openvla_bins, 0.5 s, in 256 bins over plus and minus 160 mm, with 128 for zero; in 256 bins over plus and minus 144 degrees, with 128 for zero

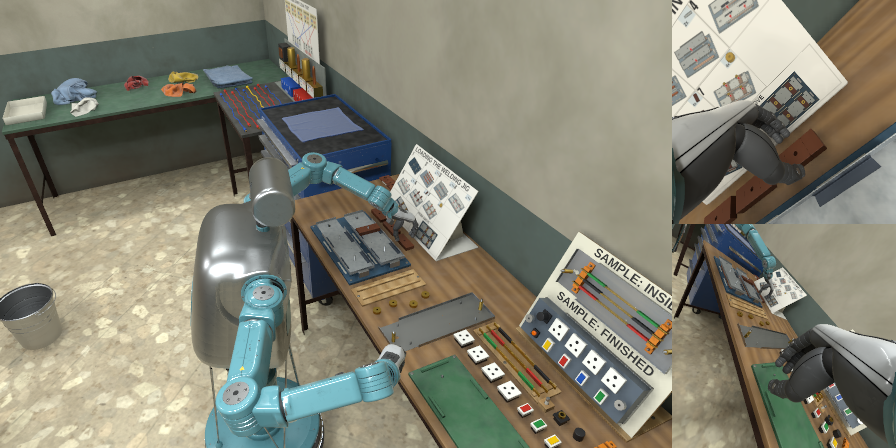R 137 367 1223, 15 65 74, 42 -72 55, 22, tips 15 29 124, 22 65 125, 4 65 125. L 266 46 1938, 4 82 57, -92 25 -30, 48, tips 15 -15 124, 21 -78 125, 4 -78 125. Base. Camera 1198, -4 -82 -57

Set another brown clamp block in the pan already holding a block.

128 128 128 128 128 128 59 128 128 128 128 128 128 128 128 128 129 140 136 128 128 128 128 128 128 128 128 128 128 128 128 128 128 128 128
